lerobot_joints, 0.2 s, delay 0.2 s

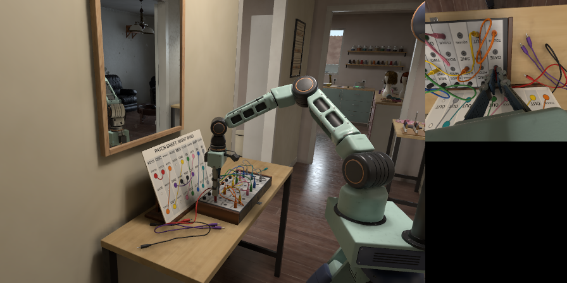R joints 65 53 54 92 -49 60 13, 501 -272 903, 1 -1 -100, 17 98 -1, 6. Torso joints 361. Base. Camera 430 883 1450, 8 -96 -28, -100 -9 3
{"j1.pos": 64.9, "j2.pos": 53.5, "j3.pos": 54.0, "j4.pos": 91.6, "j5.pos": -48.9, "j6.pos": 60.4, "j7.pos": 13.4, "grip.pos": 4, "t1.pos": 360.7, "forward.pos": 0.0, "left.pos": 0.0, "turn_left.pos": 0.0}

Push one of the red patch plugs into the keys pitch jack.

{"j1.pos": 65.4, "j2.pos": 52.9, "j3.pos": 53.9, "j4.pos": 92.6, "j5.pos": -48.7, "j6.pos": 59.9, "j7.pos": 13.5, "grip.pos": 0, "t1.pos": 360.5, "forward.pos": 0.1, "left.pos": 0.1, "turn_left.pos": 0.0}
